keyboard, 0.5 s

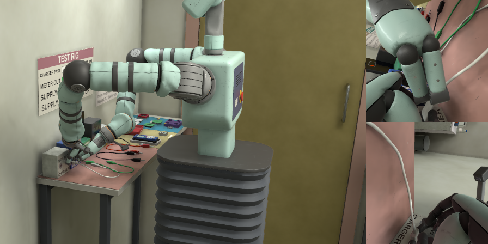R -339 593 1663, -74 64 19, -25 0 -97, 7, tips 14 26 90, 15 54 92, 5 37 63. L -373 614 1667, -33 94 9, -19 3 -98, 6, tips 16 -25 91, 16 -50 92, 5 -38 52. Base. Camera 651, 1 25 97, 100 -6 0

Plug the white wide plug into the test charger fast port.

R> a13 f18 s3 L> x6
